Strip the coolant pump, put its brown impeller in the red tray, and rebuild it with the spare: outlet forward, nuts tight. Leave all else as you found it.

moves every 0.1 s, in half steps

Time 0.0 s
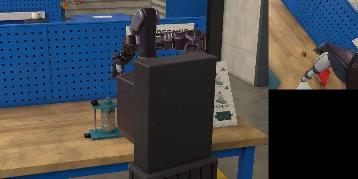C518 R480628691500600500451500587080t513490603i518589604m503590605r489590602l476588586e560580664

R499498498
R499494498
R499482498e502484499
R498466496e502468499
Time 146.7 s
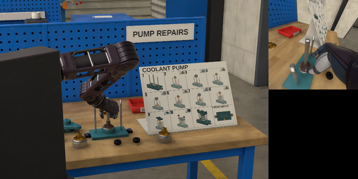C518 R472657653487587549597500526024t513513605i513563605m505536563r492534556l483533550e490578586

R492540523t500503499i500494499m500500499r500500499l500500499
R492534520t500502500i500495500r500499500l499500500
R496524514t500504500i500495500
R497512506t500504500i500496500m500500501l500500501
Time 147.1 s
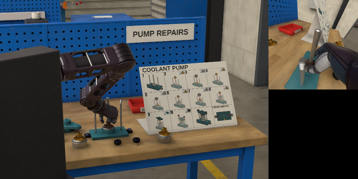C518 R471664657487587548597500526019t513516605i513558605m505536562r492533556l482533550e486581593

R496506502t500505500i500495500m500500501
Rt500505500i500495500r500501500
Rt499504500i500496500
Rt499504500i500495500
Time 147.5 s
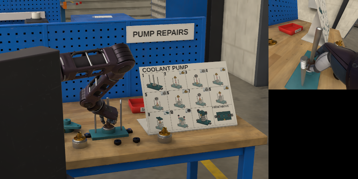C518 R471664657487587548597500526011t513521604i513553605m505536563r492534556l482533550e486581594

Rt500505500i500498500
Rt500505500i500500499
Rt500505500
Rt500501499i500496499
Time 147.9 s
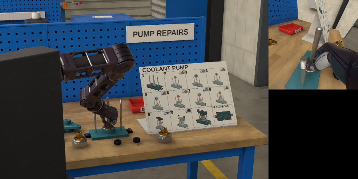C518 R471664657487587548597500526007t513525605i513554605m505536563r492534556l482533550e486581594

R499494498t500505498i501491498m500500499r500500499l500500499
R499486498t501509497i502487497m500500497r500500497l501500498
R497474499
R497462499t501510498m500500497l501500498
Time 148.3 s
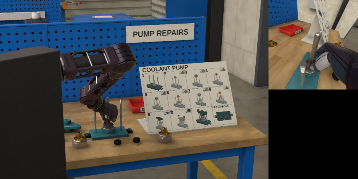C518 R471661657487587548597500525006t513525604i513551605m505537560r492534553l483533549e487580592

R497444499m500500497r500500498l501500498
R497426499r500500498
R497412499m500500497r500500498l500500498
R497408499
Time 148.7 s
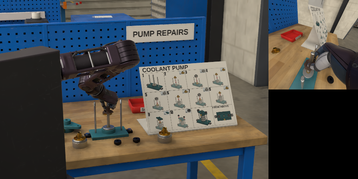C518 R471645657487587548597500526006t513525605i513551605m506537557r492534551l483533546e490576585

R497408499m500500497r499500498l500500498e513484464
R497410499e507476471
R501410497500496500500m500500498r500500498l500501498e509474466
R511410492500490500500e510470454
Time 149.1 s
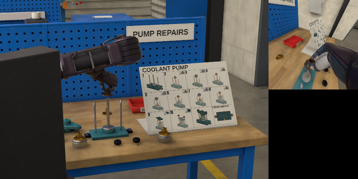C518 R471626657486587548596500527006t513525605i513551605m506537554r492534549l482533544e492571578

R527410486500480500500e514470432
R543408479500470500500t501510497m500501499r500501499l500501499
R550410476500466500500
R548416475502468499500
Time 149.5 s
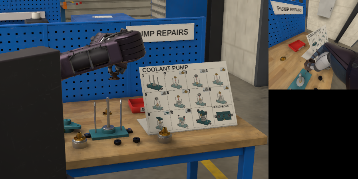C518 R480608652477587544589500546006t513525604i513551605m506538553r492535548l482534543e494564561

R537432480502474499500
R526454489500480500500r499501499l500501500
R513474495500488500500
R504488498
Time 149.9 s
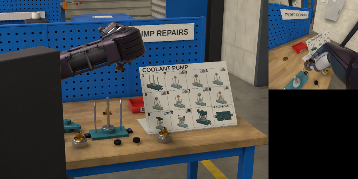C518 R485599650472587541582500557006t513525604i513551605m506538553r491535547l482535543e494561552

R499496498
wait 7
R496498500
hold
hold
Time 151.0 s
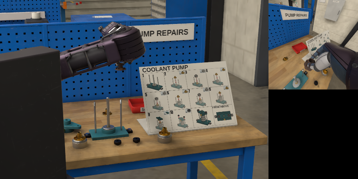C518 R485599650472587541582500557006t513525604i513551605m506538553r491536547l482535543e494561551

hold
B499499500
B495495502
B490490504
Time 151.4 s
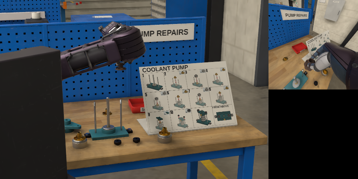C518 R486599650472587541582499557006t513525604i513551605m506538553r491536547l482535543e495561552

B485485507
B480480509
B475475511
B470470512
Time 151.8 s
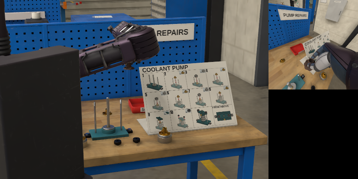C518 R496599653471587540581500559006t513525604i513551605m506538553r491536547l482535543e505561554

B466466514
B462461516
B459458518
B456455519
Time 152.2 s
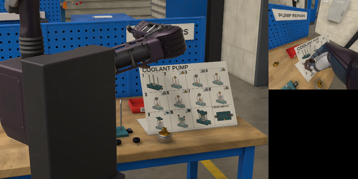C518 R513599658469587539578500563006t513525604i513551605m506538553r491536547l482535543e526561560

B454453519
R495498498 B452450520
B450449521
B450448522
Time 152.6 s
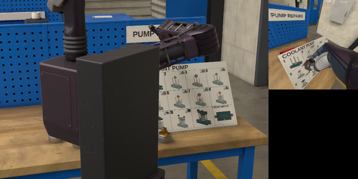C518 R533599665466587537574500568006t513525604i513551605m506538553r491536547l482535543e552561568

B449447522
B449447522
B450448521
B451450521
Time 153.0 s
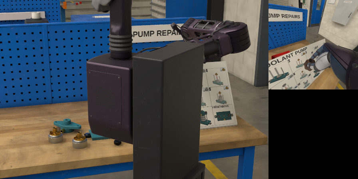C518 R555599675464587535569500572006t513525604i513551605m506538553r491536547l482535543e579561579

B453452520
B455454519
B458457518
B462461516
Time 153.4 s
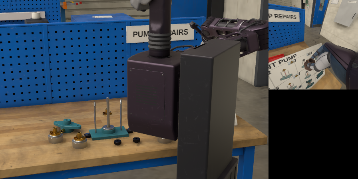C518 R572599684462587533565500576006t513525604i513551605m506538553r491536547l482535543e603561590

B466465515
B469469513
B473473511
B478478509
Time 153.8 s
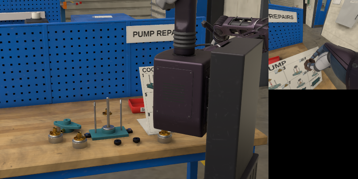C518 R582599690461587531562500578006t513525604i513551605m506538553r491536547l482535543e619561598

B483483507
B488488505
B493493503
B497497502
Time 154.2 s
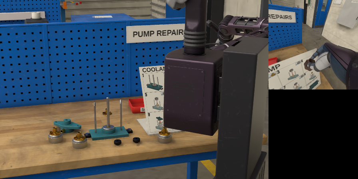C518 R588599693461587531561500579006t513525604i513551605m506538553r491536547l482535543e626561602

B495497503
B489493506
B482489509
B476485512
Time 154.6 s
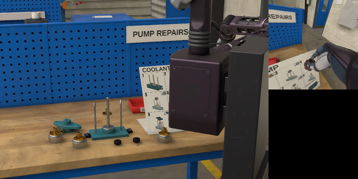C518 R590599694460587530559500580006t513525604i513551605m506538553r491536547l482535543e630561604

B470481515
B465477519
B460474521
B455470524
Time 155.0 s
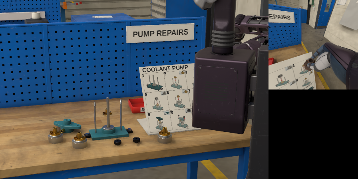C518 R600599698458587527555500584006t513525604i513551605m506538553r491536547l482535543e643561610

B452468526
B447465528
B444463529
B443462530
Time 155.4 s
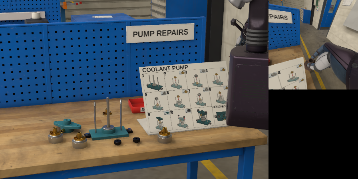C518 R612599705456587524548500588006t513525604i513551605m506538553r491536547l482535543e663561621

B441461531
B439459532
B440460532
B440460532
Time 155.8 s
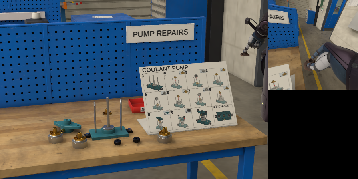C518 R628599715454587519539500592006t513525604i513551605m506538553r491536547l482535543e685561635

B441461531
B442462530
B445464529
B447465528
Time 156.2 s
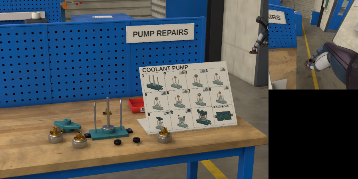C518 R641599725452587515530500595006t513525604i513551605m506538553r491536547l482535543e705561651

B451467526
B455470524
B460474521
B465477518
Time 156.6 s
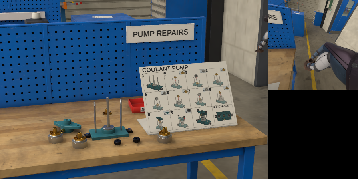C518 R650599734451587512524500597006t513525604i513551605m506538553r491536547l482535543e720561665

B470481516
B475485513
B482489509
B489492506
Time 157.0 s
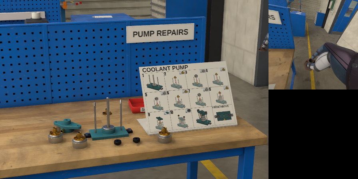C518 R654599739451587510520500598006t513525604i513551605m506538553r491536547l482535543e728561673

B495496503
hold
hold
hold
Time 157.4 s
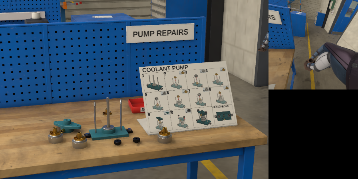C518 R654599739451587510520500598006t513525604i513551605m506538553r491536547l482535543e728561675

hold
hold
hold
hold
hold
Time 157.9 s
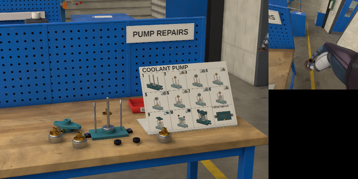C518 R654599739451587510520500598006t513525604i513551605m506538553r491536547l482535543e729561674

B498498503
Rt502510497i501491497r500501500 B495494510
B491489519
B487484528
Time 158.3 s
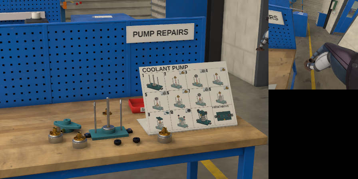C518 R651599741451587508516500599006t514526604i513551605m506538553r491536547l482535543e728561678

B482480536
B478475544
B476471551
B473466558
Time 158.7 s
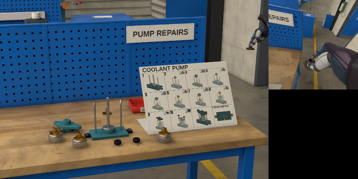C518 R639599745450587501502500600006t514526604i513551605m506538553r491536547l482535543e724561692

B470463563
B467459569
B465456574
B464454578
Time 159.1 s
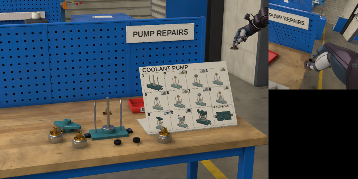C518 R620599749451587491481500598006t514526604i513551605m506538553r491536547l482535543e715561714

B463453580
B462452582
Rt500510497i502490497 B462451584
B462450584
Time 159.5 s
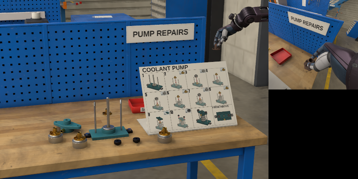C518 R597599748455587479458500591006t514526604i513551605m506538553r491536547l482535543e698561737

B462451583
B463452581
B464454579
B466457573
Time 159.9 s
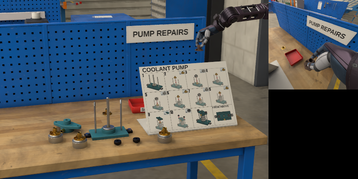C518 R575599741461587469437500578006t513526604i514551606m506538553r491536547l482535543e675561755

B467459570
B469462564
B472466559
B476470552
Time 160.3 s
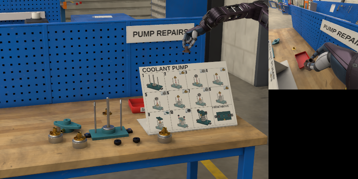C518 R560599733468587462424500565006t513526604i514551606m506538553r491536547l482535543e655561766

B479474545
B482479536
B485484529
B490489520
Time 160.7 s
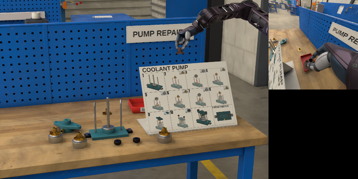C518 R552599727472587459418500557006t514526604i514551606m506538553r491536547l482535543e642561770

B494494512
hold
hold
hold
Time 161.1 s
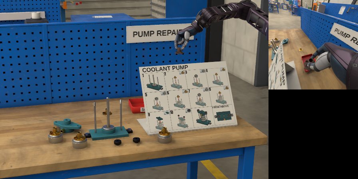C518 R552599726472587459417500556006t514526604i514551606m506538553r491536547l482535543e640561771

hold
hold
hold
hold
R495508498
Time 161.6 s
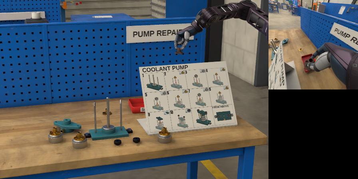C518 R552599726472587459417500556006t514526604i514551606m506538553r491536547l482535543e640561771

R487520500
R472542503
R458560506
R448574509
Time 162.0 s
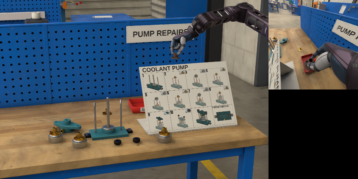C518 R546607728472587458417500555006t514526604i514551606m506538553r491536547l482535543e635565770

R444582509
R442584510
R440584511
R441584513
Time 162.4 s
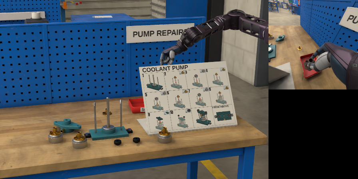C518 R534625731473587458417500555006t513526604i514551606m506538553r491536547l482535543e625573766

R442584510
R440586511
R442586510500502500500
R447578510
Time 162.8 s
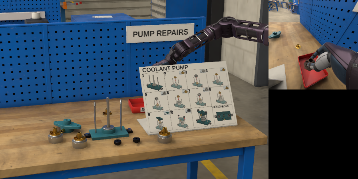C518 R521643733473587458417501555006t513526604i514551606m506538553r491536547l482535543e613581758

R453568509
R465548507
R478528505
R489512501
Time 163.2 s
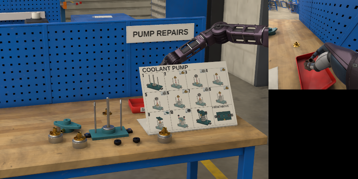C518 R513654735473587458417501556006t513526604i514551606m506538553r491536547l482535543e605585749

hold
R502500499
hold
hold
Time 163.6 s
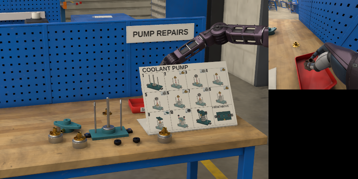C518 R513655736472587458417500556006t513526604i514551606m506538553r491536547l482535543e604586748

hold
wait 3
R505498497
hold
R505496497
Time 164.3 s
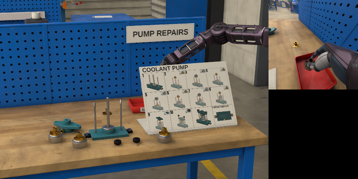C518 R513655736472587458417500556006t513526604i514551606m506538553r491536547l482535543e604586748

hold
hold
hold
R503510496
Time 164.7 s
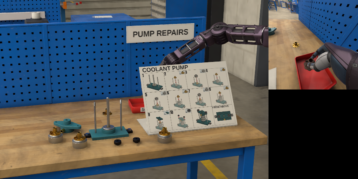C518 R513655736472587458417500556006t513526604i514551606m506538553r491536547l482535543e604586748

R504524498
R504542498
R504556498
R503550496e465512442
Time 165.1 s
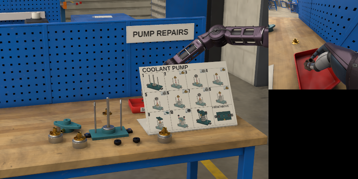C518 R513663736472587458417501556006t513526604i514551606m506538553r491536547l482535543e601589743

R499536498503500501500e462502428
R503532501e468508431
R506528499
R505520497
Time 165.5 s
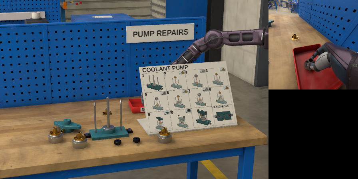C518 R512671736472587459417500556006t513526604i514551606m506538553r491536547l482535543e594590731

R505510497
hold
hold
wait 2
R505500497t500506498i501493498
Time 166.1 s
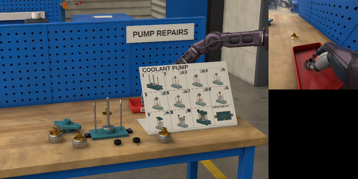C518 R512672736472587459417500556006t513526604i514551606m506538553r491536547l482535543e594592729

Rt500502500i500498500
Rt500499500i500502500
Rt500497500i500504500
Rt500495500i500504500
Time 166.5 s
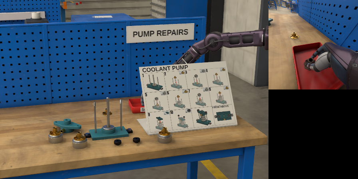C518 R513673736472587459417500556010t513523604i514554606m506538553r491536547l482535543e594592729

Rt500496500
Rt500499500i500503500m500499503r500498502l500499502
Ri499502500m500499506r500499502
Rt499500500m500499506r500498505l501498504
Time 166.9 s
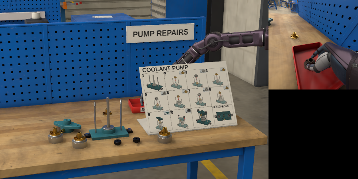C518 R513673736472587459417500556013t513521604i513557606m506537557r491535549l482534545e594592729

Rt499500500m500500505r500500504l500500503
R504494498t500497500i500503499m500500504r500500503l500500503
R504484498t500497500m500500502r500500502l500500502
R505470497m500500502r500500502
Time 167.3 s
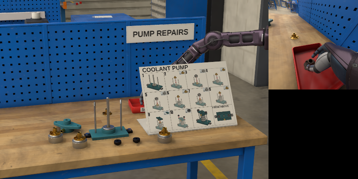C518 R512671737472587459417500556017t513519604i513560605m506536561r491534553l482534548e594591730

R506452499
R506434499r500500501l500500501
R508420498
R506412494r500499501
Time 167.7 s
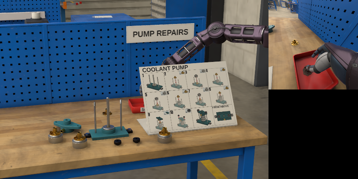C518 R512657737472587459417500556018t513518604i513561605m506536562r491534555l481534549e600584742

R505410493
R506412490498500501500l501499500e507422496
R505412493e487394455
R504410491e496406463
